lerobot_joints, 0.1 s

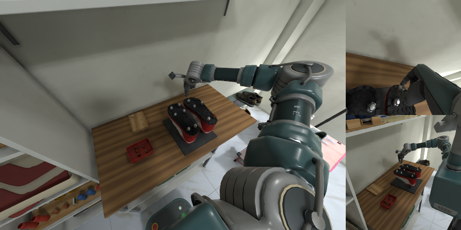R joints 109 71 -120 100 -121 60 -109, 571 -400 227, 0 0 -100, 86 -50 0, 5, tips 15 31 124, 16 58 126, 7 45 63, -10 42 56, -22 41 51. Torso joints 721. Base. Head -30 49. Camera 120 -45 679, 57 -33 -76, -50 -87 0
{"j1.pos": 109.4, "j2.pos": 70.9, "j3.pos": -120.3, "j4.pos": 100.0, "j5.pos": -121.4, "j6.pos": 60.3, "j7.pos": -109.4, "grip.pos": 5, "thumb_x.pos": 15.1, "thumb_y.pos": 31.2, "thumb_z.pos": 124.3, "index_x.pos": 15.9, "index_y.pos": 57.7, "index_z.pos": 125.7, "middle_x.pos": 6.8, "middle_y.pos": 45.3, "middle_z.pos": 63.2, "ring_x.pos": -9.9, "ring_y.pos": 42.3, "ring_z.pos": 56.0, "little_x.pos": -21.9, "little_y.pos": 41.2, "little_z.pos": 51.2, "t1.pos": 720.5, "forward.pos": 0.0, "left.pos": 0.0, "turn_left.pos": 0.0, "pan.pos": -30.1, "tilt.pos": 49.0}

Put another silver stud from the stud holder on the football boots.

{"j1.pos": 110.3, "j2.pos": 77.6, "j3.pos": -120.0, "j4.pos": 100.7, "j5.pos": -121.1, "j6.pos": 59.1, "j7.pos": -116.3, "grip.pos": 0, "thumb_x.pos": 15.9, "thumb_y.pos": 43.2, "thumb_z.pos": 120.7, "index_x.pos": 17.2, "index_y.pos": 47.3, "index_z.pos": 122.5, "middle_x.pos": 6.8, "middle_y.pos": 45.3, "middle_z.pos": 63.3, "ring_x.pos": -10.0, "ring_y.pos": 42.2, "ring_z.pos": 55.6, "little_x.pos": -21.8, "little_y.pos": 41.9, "little_z.pos": 50.5, "t1.pos": 720.6, "forward.pos": 0.0, "left.pos": 0.0, "turn_left.pos": 0.0, "pan.pos": -30.1, "tilt.pos": 49.0}
